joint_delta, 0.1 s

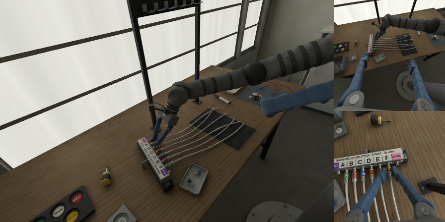R joints 61 10 -56 46 -136 64 -37, 783 -53 48, 43 39 -81, 68 -73 1, 12. L joints 68 54 -27 142 -123 109 -14, 404 140 412, 47 -54 -70, -82 -55 -13, 124. Camera 563 419 584, 24 -77 -59, -97 -22 -11

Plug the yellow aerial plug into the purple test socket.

R484535494563490520525488 L501499498500499501500500
